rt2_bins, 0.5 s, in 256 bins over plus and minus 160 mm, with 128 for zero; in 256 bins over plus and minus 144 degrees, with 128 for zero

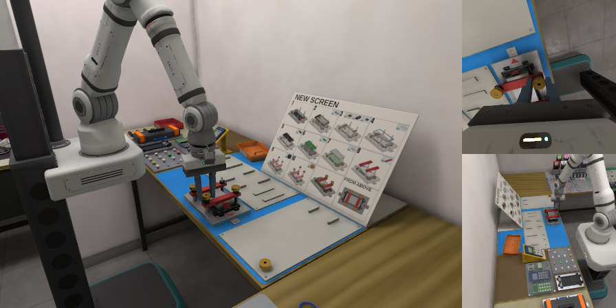R 242 -400 894, 0 0 -100, -98 20 0, 26. Base. Camera -90 -1068 1305, 49 79 -37, 84 -54 -3

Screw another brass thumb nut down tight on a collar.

0 128 128 128 128 128 75 214 128 128 128
